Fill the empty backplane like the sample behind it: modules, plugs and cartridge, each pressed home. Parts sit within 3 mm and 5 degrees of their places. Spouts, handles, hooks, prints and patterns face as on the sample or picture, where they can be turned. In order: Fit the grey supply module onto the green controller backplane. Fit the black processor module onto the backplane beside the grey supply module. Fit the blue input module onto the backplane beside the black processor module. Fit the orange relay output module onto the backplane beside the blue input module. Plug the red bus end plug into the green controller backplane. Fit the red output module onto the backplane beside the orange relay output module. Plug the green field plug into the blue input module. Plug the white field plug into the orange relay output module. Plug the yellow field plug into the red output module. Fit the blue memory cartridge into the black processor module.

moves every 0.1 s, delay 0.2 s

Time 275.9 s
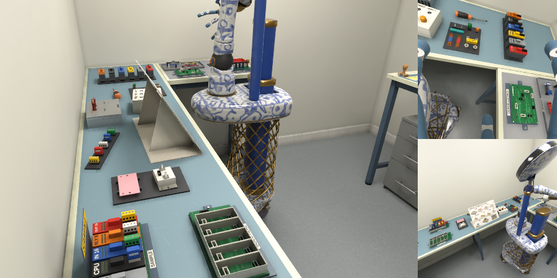C527 R499561721416553486495518598142t500418647i571541647m429541647e527509655

hold
R500497500
R500490500e500491500
R500482500e500482500
R500477500e500478500
R500476500e500479499
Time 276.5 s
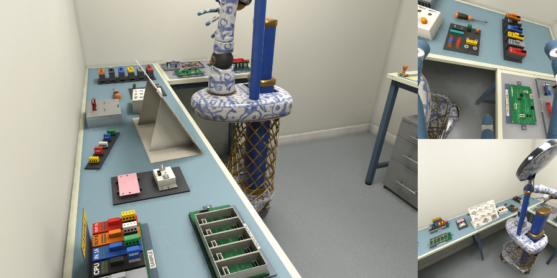C527 R499558721416553486495518598142t500418647i571541647m429541647e527508655

R500477500e501480499
R500482500e500480500
R500490500e499482502
hold
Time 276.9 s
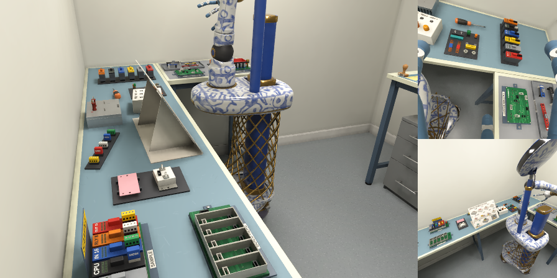C527 R499548721416553486495518598142t500418647i571541647m429541647e527499654

hold
hold
hold
R499500501500499499500
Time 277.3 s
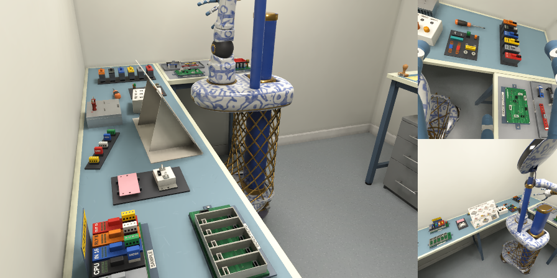C527 R499546721416553486495518598142t500418647i571541647m429541647e527494655

R496502506502496496500t500506500i495497500m505497500
R493505510503494493500t500512500i490494500m510494500
R494504507502496495500t500511500i490494500m510494500
R498501502t500509499i491495499m509495499
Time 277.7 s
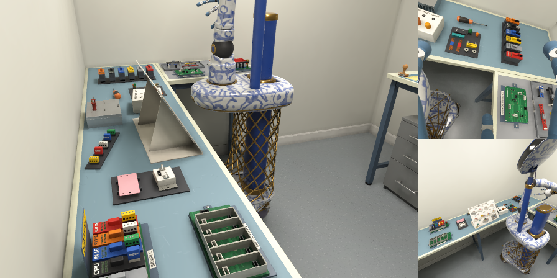C527 R498547723419556484492517598140t500422647i567539647m433539647e526494656

Rt500506500i491495500m509495500
Rt500505500i490495500m510495500
Rt500506500i490494500m510494500
Rt500507500i490494500m510494500
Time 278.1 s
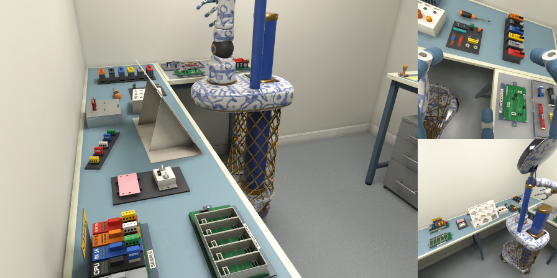C527 R497548724421559482490516598112t500434647i555532647m445532647e525494658

Rt500508500i490494500m510494500
Rt500508500i490494500m510494500
Rt500508500i490494500m510494500
R499501501500499499500t500508500i490494500m510494500
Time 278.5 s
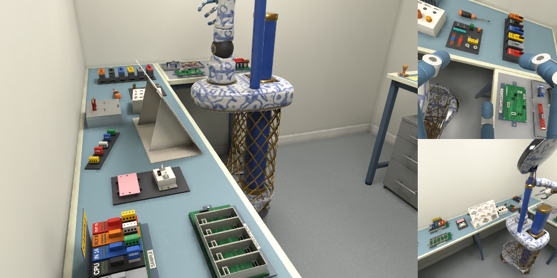C527 R497548724421559482490516598088t500443647i542525647m458525647e525494658

R496503505502496496500t500508500i489494500m511494500
R490507512504492492500t500511500i489494500m511494500
R483511520506486487500t500512500i489494500m511494500
R475515528509480483500t500512500i495497500m505497500
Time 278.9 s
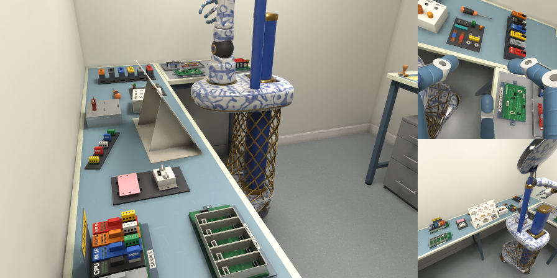C527 R496549726425563480486514598062t500453647i530517647m470517647e524494660

R464520534512474481500t500512500i495497500m505497500
R453524537514469480500t500513500
R440528539516463480500t500506498i490494496m511494496e456517543
R427531537517460483500t500520491i474485484m526485484e453523541
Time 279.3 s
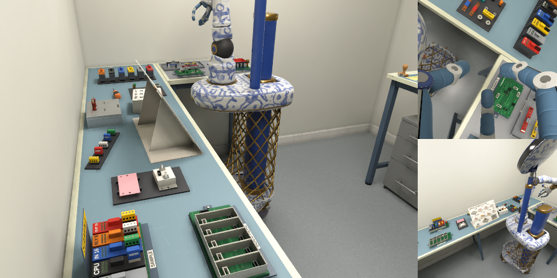C527 R484557738453583470456508590039t500469647i522513647m478513647e514495674

R416535531517458487500t500504499i496498498m504498498e448529537
R408538522517457490500t500498503i510505505m490506505e445534530
R403540512516457494500m486509507e445539523
R405540501513461498500t500496502e449541515
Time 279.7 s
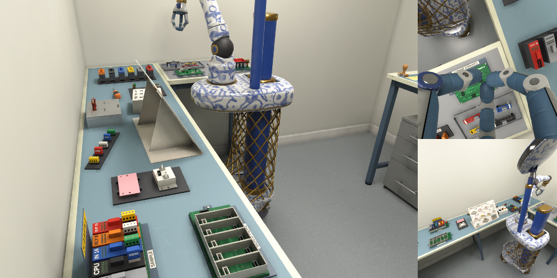C527 R452572754494597475413507549010t500482643i509505641m491505641e492506693

R412538492511465501500i503502501e455540508
R421535487509470503500i501501500e461537503
R436529485507476504500e469531499
R452523486505482504500e478524497
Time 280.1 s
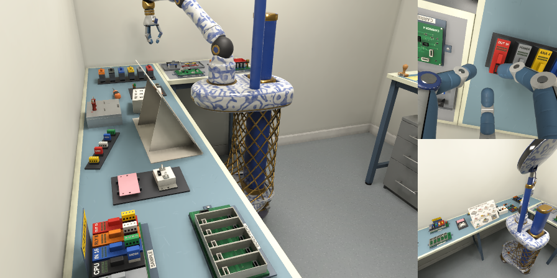C527 R413590754507599493400507494031t500476647i521511647m480512646e469524701

R468516489504488503500e486516498
R483507494502494502500e494507498
R494502498
hold
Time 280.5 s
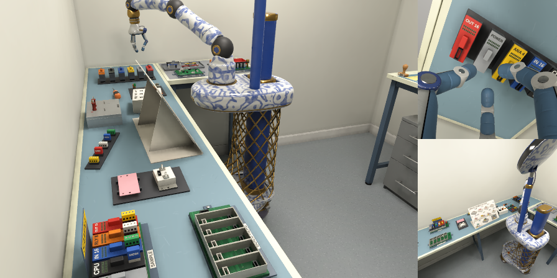C527 R394599748504600501405504471032t500476647i521512647m479512646e458537701

hold
hold
R500508503
R500519505
R500531504
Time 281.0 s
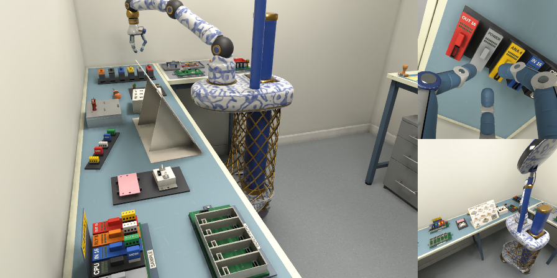C527 R393599748504600501405504470032t500476647i521512647m479512646e457537700

R500537503
R500530502
R500521501
R500510500
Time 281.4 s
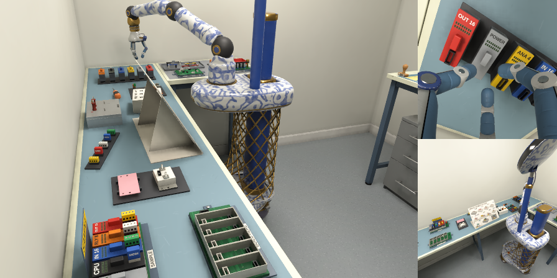C527 R393611750504600501405504470032t500476647i521512647m479512646e456540702

hold
hold
hold
hold
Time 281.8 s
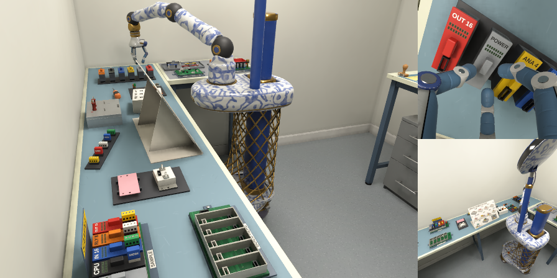C527 R393617750504600501405504470032t500476647i521512647m479512646e456541702

R500509500500501500500
R500517500
R499517499
R500514499501500501500
R500508500
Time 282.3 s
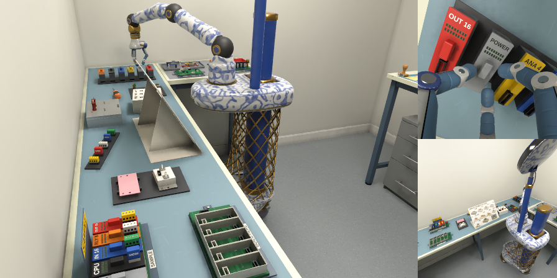C527 R393621750504600501404504471032t500476647i521512647m479512646e456542703

R500502500500500500500
hold
hold
Rt500503500i498499500m502499500
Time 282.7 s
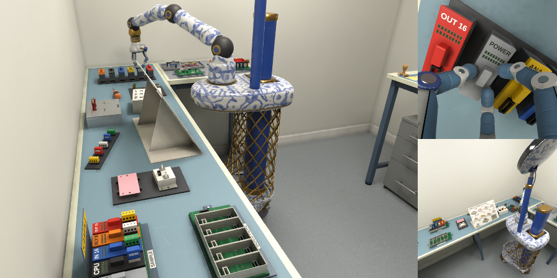C527 R393625750503600501404503471032t500476647i521512647m479512646e455543702

Rt500505500i496498500m504498500
Rt500505500
Rt500505500i496498500m504497500
Ri496498500m504497500
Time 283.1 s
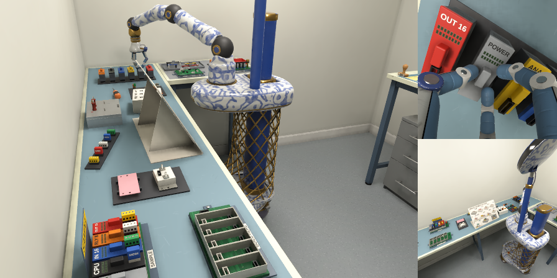C527 R393625750503600501404503471026t500480647i518510646m482511646e455543703

Rt500500499i496498500m504497500
Rt500499500i496498500m504498500
Ri496497500m505497500
Ri496497500
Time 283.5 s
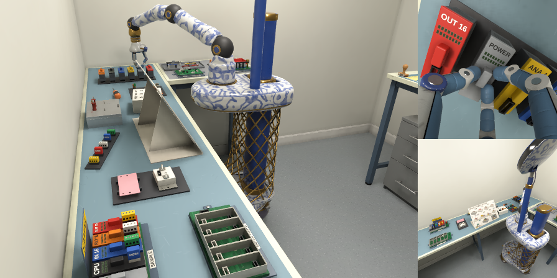C527 R393625750503600501404503471018t500481647i514508647m485508647e455543703

Ri495497500m505497500
Ri500500499m505497500
Rm506497499
Rm506496499
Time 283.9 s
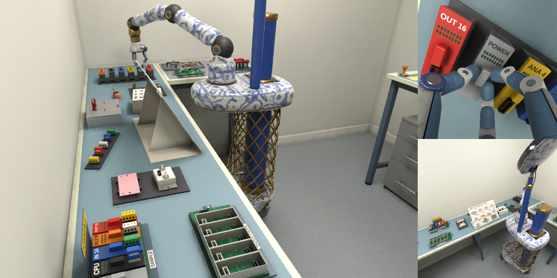C527 R393624750503600501404503471014t500480647i510506647m489506647e455543702

Rt500507497i493496497m508495495
Rt500518491i480488487m521487484
Rt500527484i470482476m530481472
R500498500t500529482i471482474m530480470
R500490500i471482473m530480471
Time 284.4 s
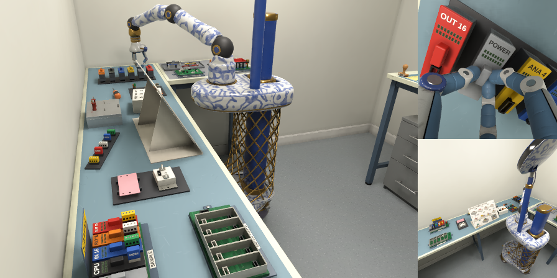C527 R393625750503600501404503471007t500482646i507505645m495505646e455543703

R500480500
R501471499i472482474m530480470
R500464495500501501500
R498460481499503502500
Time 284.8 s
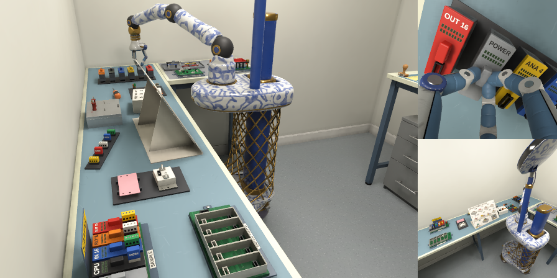C527 R393621750503600501404503471005t500483646i505505644m495505645e456542702

R497461466499506504500
R495467453498508505500
R494473444497509506500
R494479441497510507500
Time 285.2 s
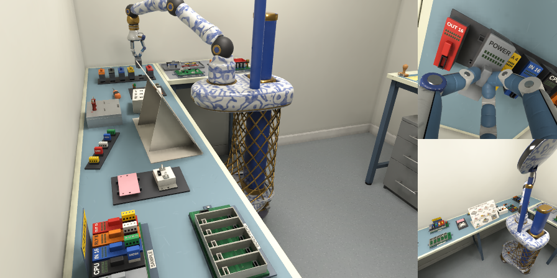C527 R392605742500600501403500476005t500483646i505505644m495505645e460531697

R494482439497510507500
R494484438496510507500
R493486438496510507500
R494488438495510506500
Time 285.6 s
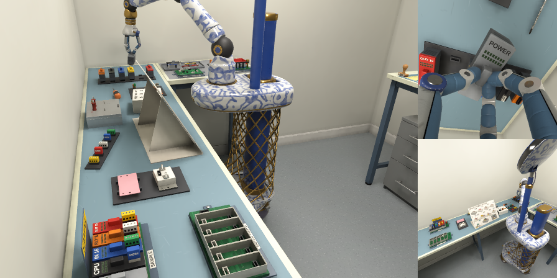C527 R389595716489599498401489491005t500483646i505505644m495505645e468515683

R494489438495510506500
R493490439495510507500
R493491437495510507500
R494492438494510506500
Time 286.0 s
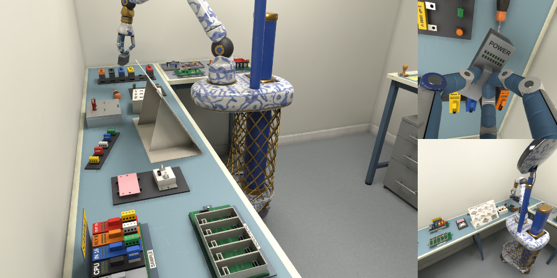C527 R386590689478597495403479507005t500483646i505505644m495505645e475507671

R494493438494510506500
R493493439494509507500
R493493438493509507500
R494494437493510507500
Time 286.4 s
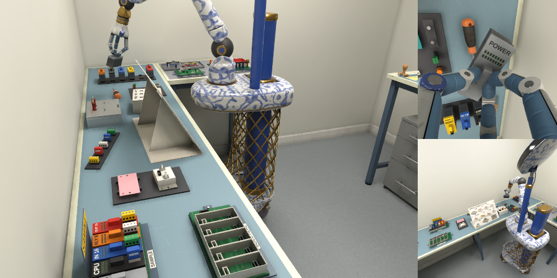C527 R382586661467594491408470524005t500483646i505505644m495505645e480503661

R494495439493510506500
R494496444493508505500
R495496452494507505500
R497497465496505504500
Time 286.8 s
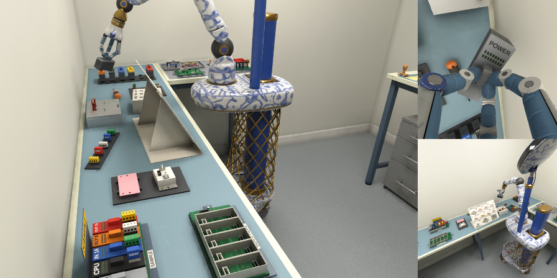C527 R379584633457589488416464541005t500483646i505505644m495505645e482502653

R498498478497503503500
R499498490
hold
hold
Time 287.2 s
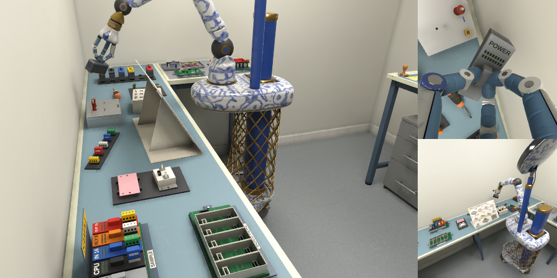C527 R377583617451586486422463550005t500483646i505505644m495505645e482503647

hold
hold
B500502500
B500506500
B499510500
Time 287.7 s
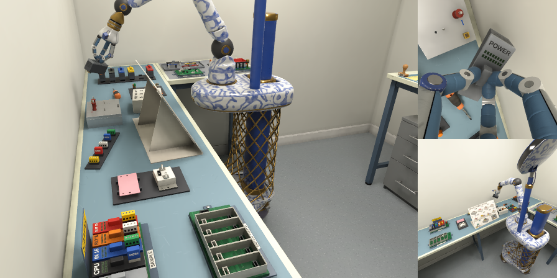C527 R377583616450586486422463550005t500483646i505505644m495505645e482503647

B499514500
B499518500
B499522500
R500500499 B498526501
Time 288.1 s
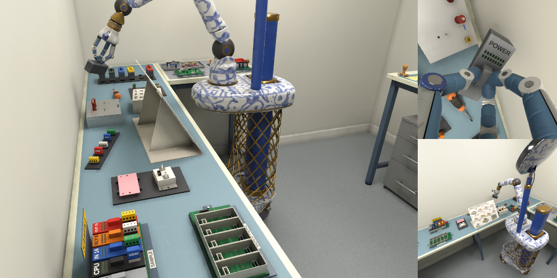C527 R378583613450586486422463550005t500483646i505505644m495505645e484503643

B498530501
B498533500
B498535500
B497539500
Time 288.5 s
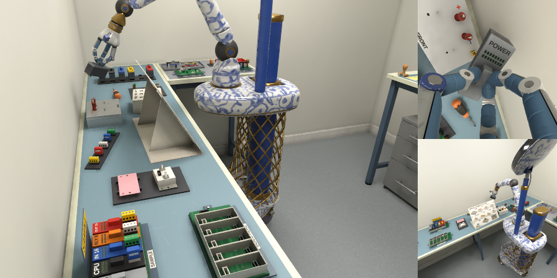C527 R382583602450586486422463550005t500483646i505505644m495505645e487503632

B497542500
B497544501
B497546501
B497549500
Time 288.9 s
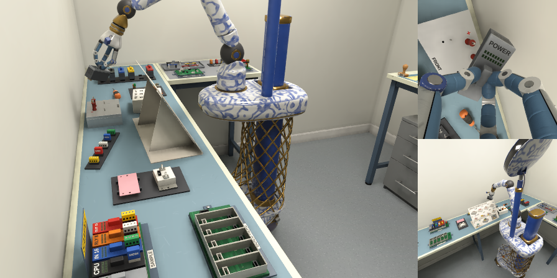C527 R388583586450586486422463550005t500483646i505505644m495505645e493503616

B497550500
B496551501
B496552501
B497553500
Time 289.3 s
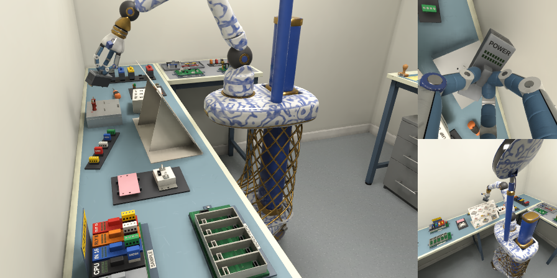C527 R395583565450586486421463549005t500483646i505505644m495505645e500503596

B497554500
B497554501
B496553501
B496552501
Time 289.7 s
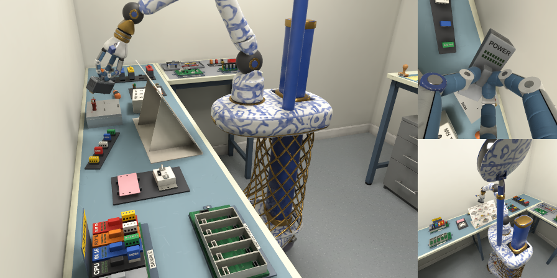C527 R403583543450586486421463549005t500483646i505505644m495505645e509503574

B497551500
B497550500
B497549501
B497547501
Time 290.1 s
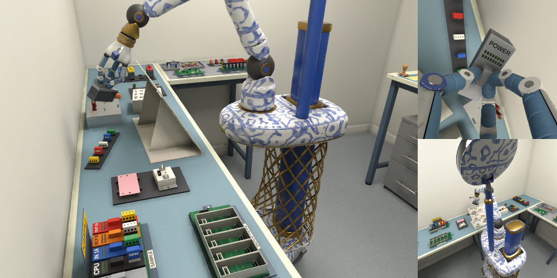C527 R411583521450586486421463549005t500483646i505505644m495505645e517503552

B497545500
B497542500
B497539501
B498537501
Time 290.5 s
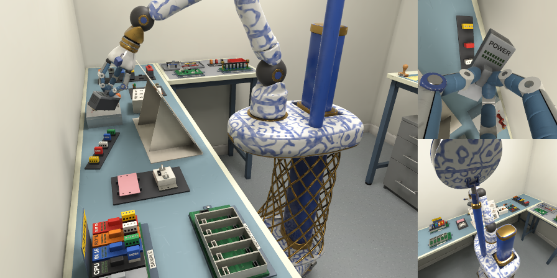C527 R419583501450586486421463549005t500483646i505505644m495505645e524503532

B498533500
B498529500
B498526500
B498523500
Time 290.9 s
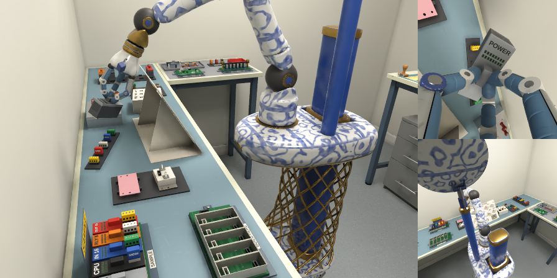C527 R425583485450586486421463549005t500483646i505505644m495505645e530503517

B499519500
B499515500
B499511500
B500507500
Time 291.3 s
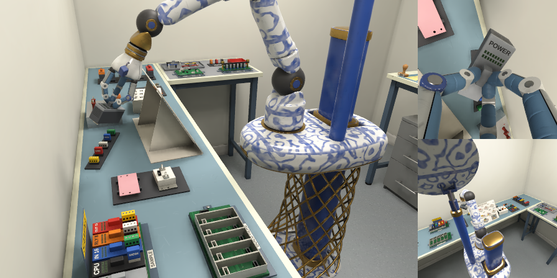C527 R428583476450586486421463549005t500483646i505505644m495505645e533503507

hold
hold
hold
hold
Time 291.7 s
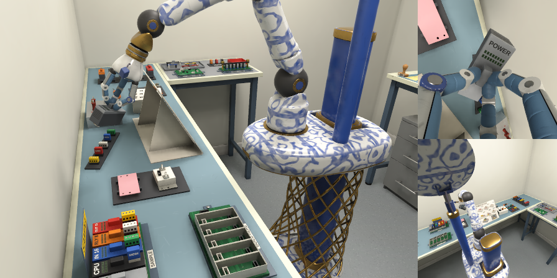C527 R429583473450586486421463549005t500483646i505505644m495505645e534503504

hold
hold
hold
R506500494499501499500
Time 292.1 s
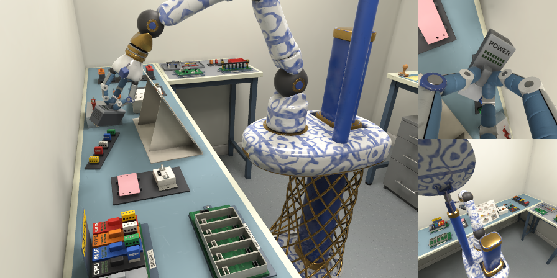C527 R429583473450586485421463549005t500483646i505505644m495505645e534503504

R513500486499503497500
R522500476499505496500
R530501467498507494500
R537502460497508492500
